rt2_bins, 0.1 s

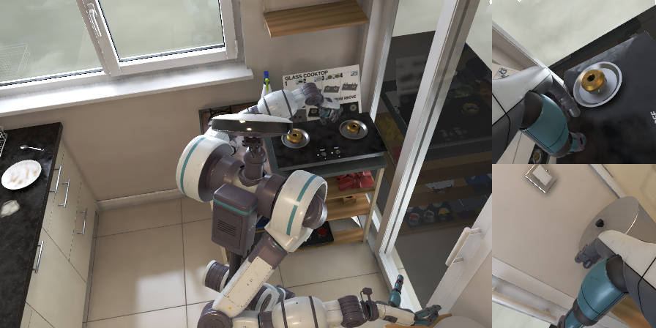R 83 -616 250, 95 -27 -17, -29 -95 -12, 119, tips 21 -14 152, 30 130 154, 6 130 155. L 851 32 153, 6 7 -100, -84 54 -1, 31, tips 22 -32 153, 30 -83 155, 6 -83 155. Base. Camera -701 -526 1660, 54 39 -74, 51 -86 -8

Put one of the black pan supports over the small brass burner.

0 128 128 128 128 128 128 0 128 128 128 128 128 128 128 128 128 119 144 128 130 127 118 197 128 128 128 128 128 128 128 128 128 128 128 128
